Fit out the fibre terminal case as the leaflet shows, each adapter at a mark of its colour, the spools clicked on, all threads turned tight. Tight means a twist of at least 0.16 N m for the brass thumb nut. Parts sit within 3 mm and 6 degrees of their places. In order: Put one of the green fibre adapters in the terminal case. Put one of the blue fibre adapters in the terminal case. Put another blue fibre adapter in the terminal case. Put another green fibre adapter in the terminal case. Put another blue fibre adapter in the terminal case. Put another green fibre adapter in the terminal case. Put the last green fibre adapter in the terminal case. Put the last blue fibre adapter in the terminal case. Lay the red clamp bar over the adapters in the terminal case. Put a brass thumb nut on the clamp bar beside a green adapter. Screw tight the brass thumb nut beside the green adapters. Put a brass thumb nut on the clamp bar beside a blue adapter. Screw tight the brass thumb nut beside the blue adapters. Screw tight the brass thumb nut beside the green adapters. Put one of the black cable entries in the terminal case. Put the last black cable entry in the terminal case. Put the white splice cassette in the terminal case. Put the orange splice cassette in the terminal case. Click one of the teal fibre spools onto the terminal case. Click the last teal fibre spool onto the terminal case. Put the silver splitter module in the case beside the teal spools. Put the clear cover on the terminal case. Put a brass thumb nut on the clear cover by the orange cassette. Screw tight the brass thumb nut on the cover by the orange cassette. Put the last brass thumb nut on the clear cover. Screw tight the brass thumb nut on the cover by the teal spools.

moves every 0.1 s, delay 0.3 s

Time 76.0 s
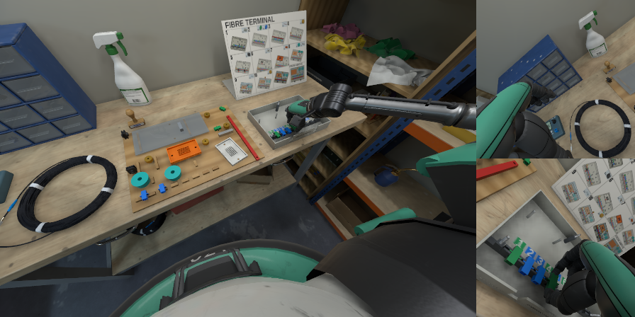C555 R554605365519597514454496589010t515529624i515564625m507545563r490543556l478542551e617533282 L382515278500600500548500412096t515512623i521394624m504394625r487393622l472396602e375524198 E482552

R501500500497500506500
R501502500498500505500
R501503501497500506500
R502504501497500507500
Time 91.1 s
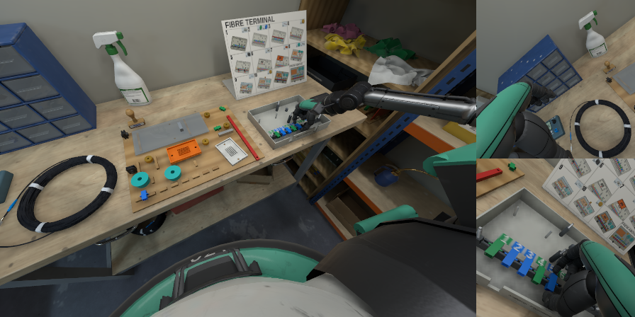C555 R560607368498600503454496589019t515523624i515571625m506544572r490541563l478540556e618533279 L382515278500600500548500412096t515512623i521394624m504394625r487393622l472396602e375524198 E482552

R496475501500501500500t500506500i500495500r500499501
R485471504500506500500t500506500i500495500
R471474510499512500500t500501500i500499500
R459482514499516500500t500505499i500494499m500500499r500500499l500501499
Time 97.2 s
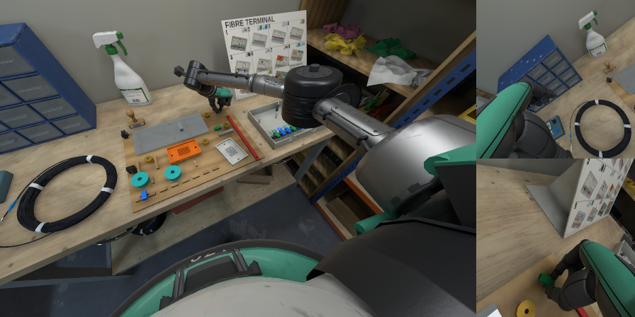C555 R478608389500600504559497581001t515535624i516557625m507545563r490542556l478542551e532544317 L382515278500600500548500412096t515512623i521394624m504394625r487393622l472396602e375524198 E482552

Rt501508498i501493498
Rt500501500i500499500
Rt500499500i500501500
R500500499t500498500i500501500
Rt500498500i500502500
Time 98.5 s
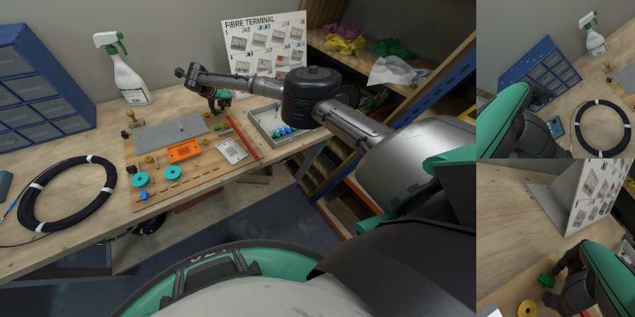C555 R478608389500600504559497581020t515522624i515569625m507544567r490541560l478540554e532545317 L382515278500600500548500412096t515512623i521394624m504394625r487393622l472396602e375524198 E482552

R500483500500491500500t500502501r500500502
R500488500499485500500i500503500m499500502r500500502
R500493500499482500500t500502500m499500502
R500497500500482500500
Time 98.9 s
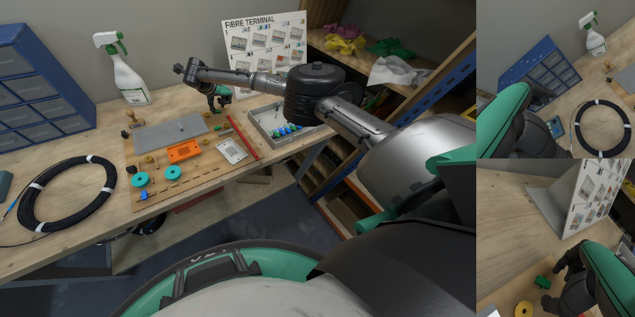C555 R478604389500600504558497582024t515518624i515571626m507543571r490540564l478539558e534543318 L382515278500600500548500412096t515512623i521394624m504394625r487393622l472396602e375524198 E482552

R500499500500482500500m500500501e520495503
R499499500500481500500
R499499500499481500500
R500500501499481500500
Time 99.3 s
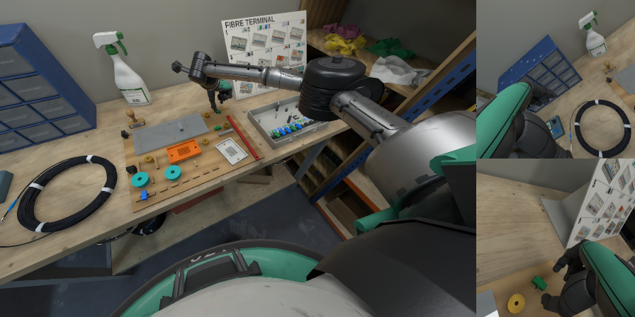C555 R478601389499600503537497593023t515520624i515574626m506543574r490540566l478539559e542541319 L382515278500600500548500412096t515512623i521394624m504394625r487393622l472396602e375524198 E482552

R500500501500481501500
R499500500500481501500
R499499500500482500500
R499499500500482500500
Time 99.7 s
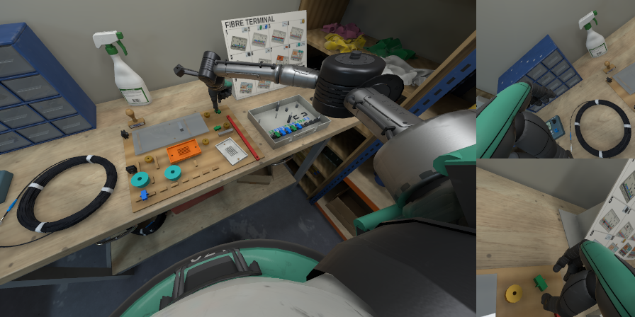C555 R478600389500600502514498599023t515520624i515574626m506543574r490540566l478539559e549540320 L382515278500600500548500412096t515512623i521394624m504394625r487393622l472396602e375524198 E482552

R499499500500481500500
R500500501500481500500e510498499
R500500501500482500500
R500499501500482501500
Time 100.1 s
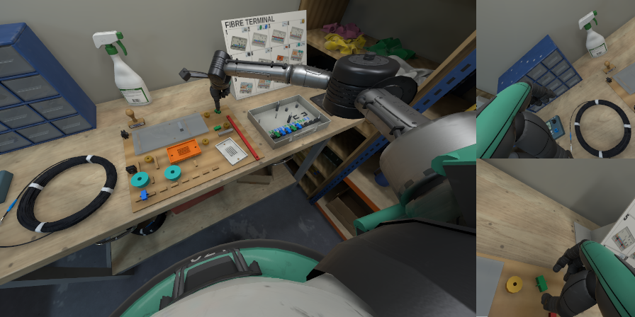C555 R477600389499600502484498599023t515520624i515574626m506543574r490540566l478539559e555540320 L382515278500600500548500412096t515512623i521394624m504394625r487393622l472396602e375524198 E482552

R499500500499482501500
R499499501500481500500
R499499501500481500500
R499499501500482500500
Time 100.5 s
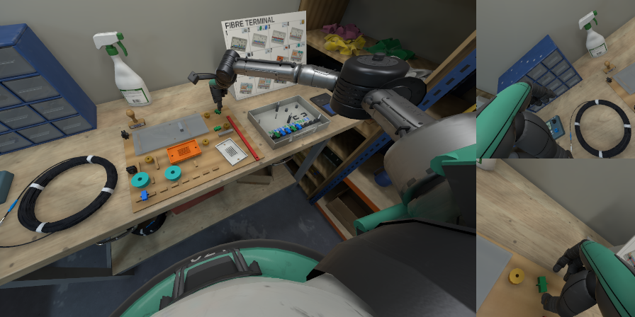C555 R477601390499600501458499591023t515520624i515574626m506543574r490540566l478539559e558540320 L382515278500600500548500412096t515512623i521394624m504394625r487393622l472396602e375524198 E482552

R499500500500482500500
R499501500500481500500
R500503501500482500500
R500503501501486500500
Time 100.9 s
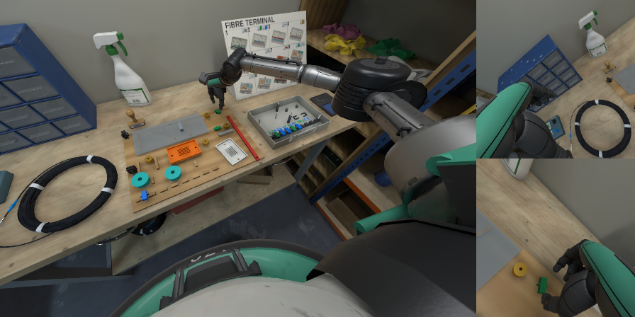C555 R477601390499600500435500576023t515520624i515574626m506543574r490540566l478539559e559542320 L382515278500600500548500412096t515512623i521394624m504394625r487393622l472396602e375524198 E482552

hold
hold
R500499500500500500500
hold
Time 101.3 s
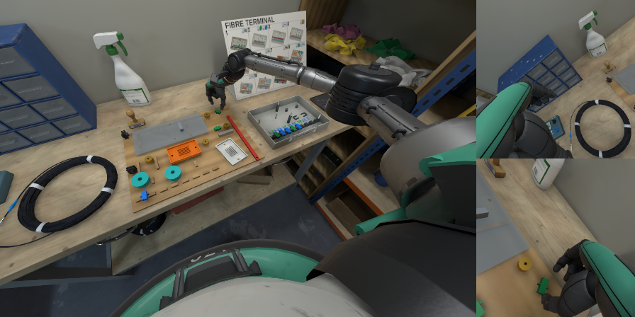C555 R476602390500600500419500558023t515520624i515574626m506543574r490540566l478539559e557544319 L382515278500600500548500412096t515512623i521394624m504394625r487393622l472396602e375524198 E482552

hold
R501506499500499500500
R502512498
R501514498e499503500
R501511499
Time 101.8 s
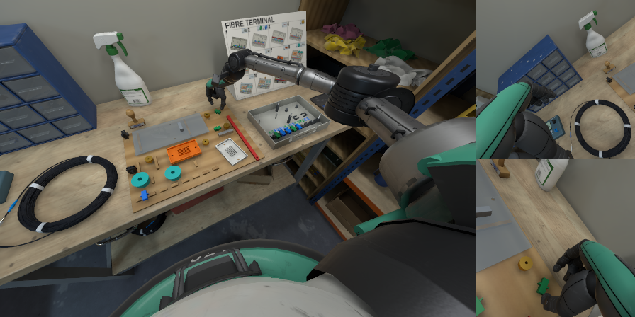C555 R476602390500600500418500557023t515520624i515574626m506543574r490540566l478539559e557544319 L382515278500600500548500412096t515512623i521394624m504394625r487393622l472396602e375524198 E482552

R500509500
R501509500
R500506500
hold
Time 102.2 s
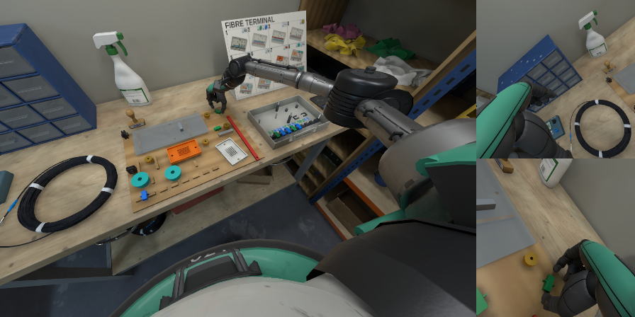C555 R476607389500600500417499556023t515520624i515574626m506543574r490540566l478539559e557546319 L382515278500600500548500412096t515512623i521394624m504394625r487393622l472396602e375524198 E482552

hold
Rt500502500i500497500
Rt500508500i500491500
Rt500511500i500489500
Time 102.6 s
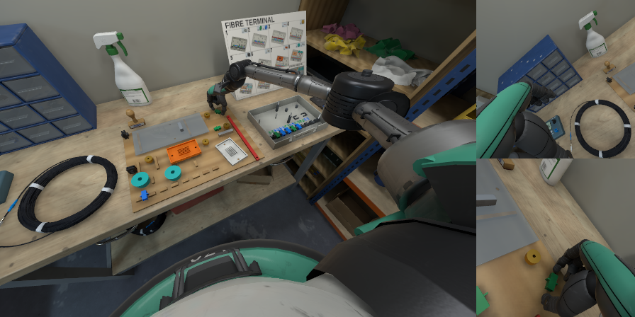C555 R476609390499600500417499556024t515520624i515574625m506543574r490540566l478539559e557547319 L382515278500600500548500412096t515512623i521394624m504394625r487393622l472396602e375524198 E482552

Rt500503500i500495499
Rt501509498i502488497m500500498r500500498l501500499
Rt501515496i503483495m500500497r500500497l501500497
R501500500t501516495i502483495m500500497
R501496500t501516496m500500497r500500497
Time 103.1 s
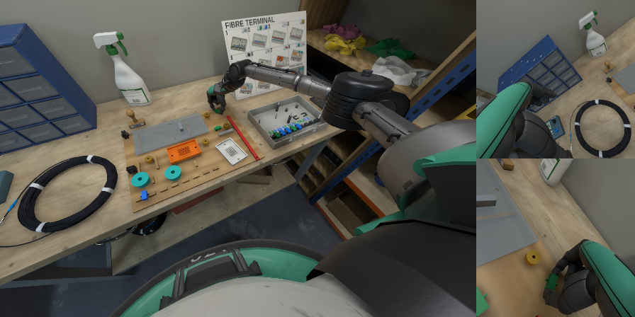C555 R476609390499600501417499556013t515527624i515568626m506543574r490540566l478539559e557547319 L382515278500600500548500412096t515512623i521394624m504394625r487393622l472396602e375524198 E482552

R500490500m500500497r500500497l501500498
R500486500i502486496m500500497l501501498
R500487500m500500497r500500497l500501498
R500492500
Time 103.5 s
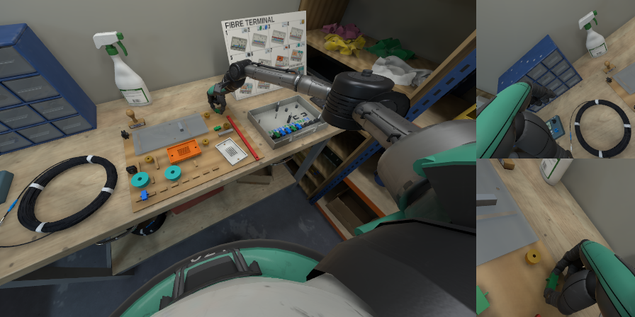C555 R477609389500600500417500556009t515529624i515564625m506543571r490540563l479539556e557547319 L382515278500600500548500412096t515512623i521394624m504394625r487393622l472396602e375524198 E482552

Rm500500497r500501497l500500498
hold
Rm500500497r500501498l500501498
R501498499
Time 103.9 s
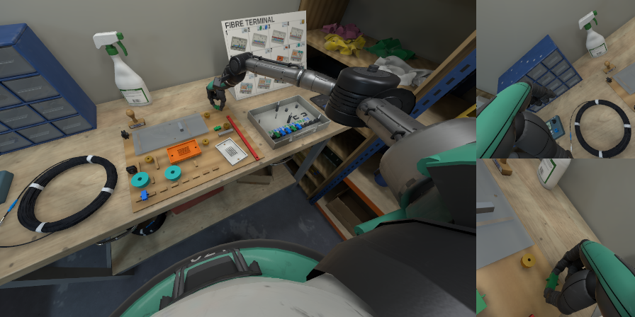C555 R477604390500600500417499556009t515529624i515564625m506544567r490540560l479540554e558545319 L382515278500600500548500412096t515512623i521394624m504394625r487393622l472396602e375524198 E482552

R503486499m500501498r500501498
R508474498500501499500
R522471494501503499500
R538477490502506498500t502515496m500501500r499502499l500500499e544484493
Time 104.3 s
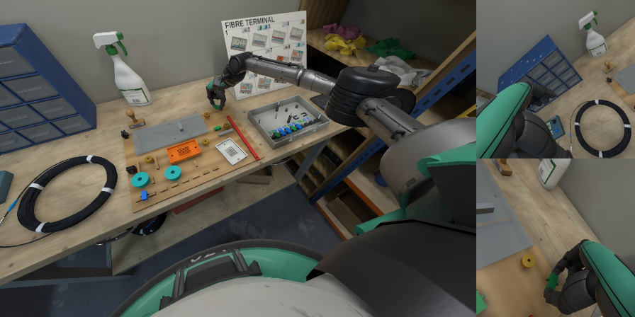C555 R477604389500600500417500556009t515529624i515564625m506544564r490541557l478541552e558545319 L382515278500600500548500412096t515512623i521394624m504394625r487393622l472396602e375524198 E482552

R549486488503508498500e551486488
R552494487503508498500e550491483
R553499486502508498500e547495479
R553500486502508497500e543495477
